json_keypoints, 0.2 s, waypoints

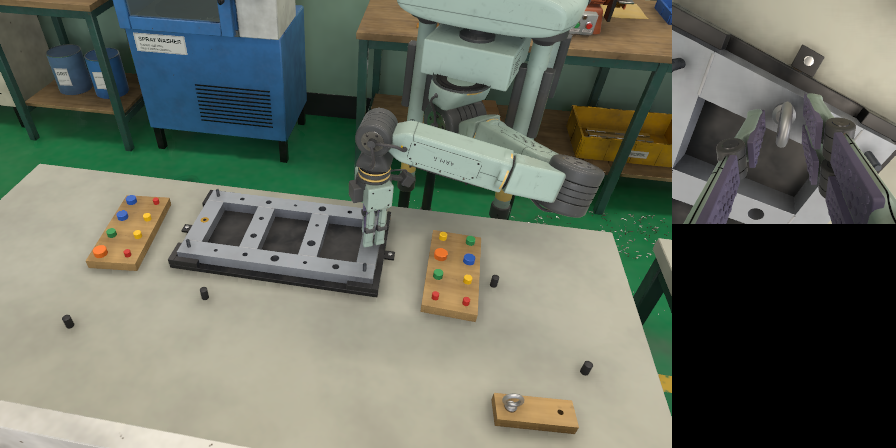R 552 -60 65, 0 0 -100, 70 71 0, 30. Base. Camera 1320 262 806, -67 -35 -66, -47 88 1
{"arm": {"points": [551.7, -60.2, 184.9, 533.9, -78.2, 65.0, 569.2, -42.6, 64.9]}, "base": [0.0, 0.0, 0.000]}

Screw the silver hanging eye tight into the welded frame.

{"arm": {"points": [551.7, -60.2, 185.0, 540.2, -89.4, 65.1, 563.2, -31.6, 64.9]}, "base": [-0.1, -0.1, 0.000]}
